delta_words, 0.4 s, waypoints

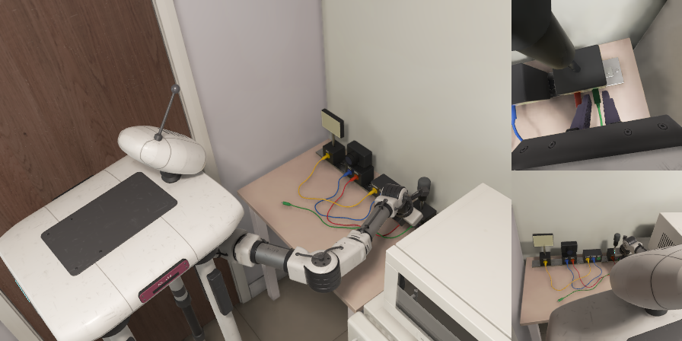R 349 1322 1121, 38 89 24, 56 -2 -83, 21. Base. Camera 1378, -10 67 74, 99 14 0

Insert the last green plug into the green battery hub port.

R left 34 up 20 away 9 ccw 9
